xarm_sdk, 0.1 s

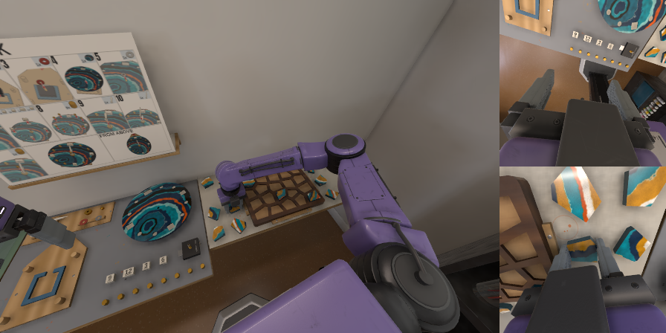R 469 -125 18, 0 0 -100, 3 100 0, 46. L 373 276 312, 0 0 -100, 0 -100 0, 94. Base. Camera 123 -34 630, 62 -30 -72, -43 -90 0
right.set_servo_cartesian([469.0, -125.1, 17.8, 180.0, 0.0, 178.2])
right.set_gripper_position(413)
left.set_servo_cartesian([372.9, 275.8, 312.0, 180.0, 0.0, 0.0])
left.set_gripper_position(850)
base.move(0.0, 0.0, 0.0)

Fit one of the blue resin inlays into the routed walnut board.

right.set_servo_cartesian([469.0, -125.5, 37.1, 180.0, -0.1, 177.9])
right.set_gripper_position(328)
left.set_servo_cartesian([372.9, 275.7, 312.1, 180.0, 0.0, 0.0])
